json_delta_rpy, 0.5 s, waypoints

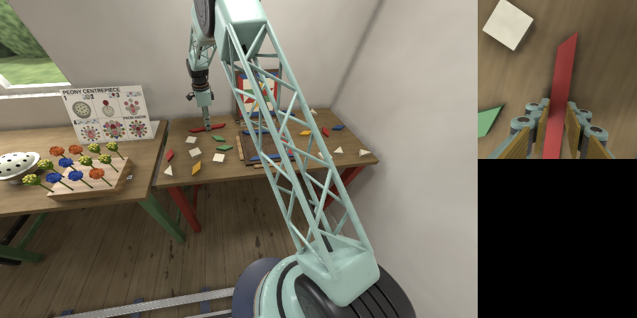R 923 285 36, 0 0 -100, 99 17 0, 26. Base. Camera 58 199 652, 66 -9 -75, -13 -99 0

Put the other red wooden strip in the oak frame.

{"arm": {"position": {"x": -2.3, "y": -2.2, "z": 29.9}, "rotation": {"roll": 0.0, "pitch": -0.1, "yaw": 1.0}, "grip": 0.00}, "base": {"forward": 0.0, "left": -0.2, "turn_left": 0.0}}
